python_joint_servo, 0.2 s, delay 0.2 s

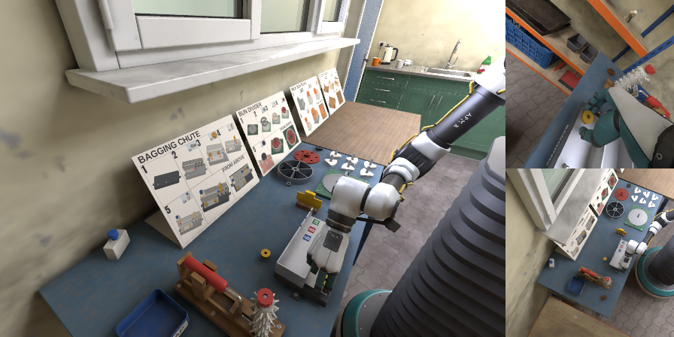R joints -3 22 102 28 -63 -12, 429 -315 49, -1 -1 -100, 97 26 -2, 34, tips 16 23 124, 24 72 125, 7 72 125, -10 42 58, -22 41 52. Torso joints 451. Base. Camera 798 -217 586, -59 -59 -55, -73 69 4
arm.servo_j([-0.048, 0.376, 1.787, 0.490, -1.103, -0.206])
arm.gripper.move(0.034)
arm.move_thumb(0.016, 0.023, 0.124)
arm.move_index(0.024, 0.072, 0.125)
arm.move_middle(0.007, 0.072, 0.125)
arm.move_ring(-0.010, 0.042, 0.058)
arm.move_little(-0.022, 0.041, 0.052)
torso.move(0.451)
base.move(0.000, 0.000, 0.000)

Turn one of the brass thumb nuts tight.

arm.servo_j([0.175, 0.496, 1.540, 1.066, -1.437, -1.129])
arm.gripper.move(0.035)
arm.move_ring(-0.010, 0.040, 0.065)
arm.move_little(-0.022, 0.040, 0.057)
